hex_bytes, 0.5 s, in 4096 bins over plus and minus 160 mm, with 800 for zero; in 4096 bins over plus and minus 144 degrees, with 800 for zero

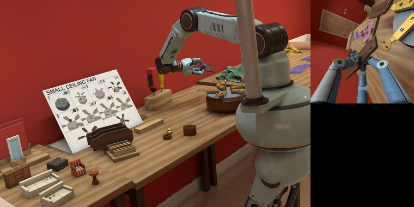R 217 425 1991, 86 25 45, -29 96 3, 0, tips 0 -10 146, 3 5 145, -6 5 144. Base. Camera 617, -3 29 96, 99 11 0

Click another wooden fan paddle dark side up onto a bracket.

86B9D7A2E8288017B3A6E800800800800800800800800800800800800
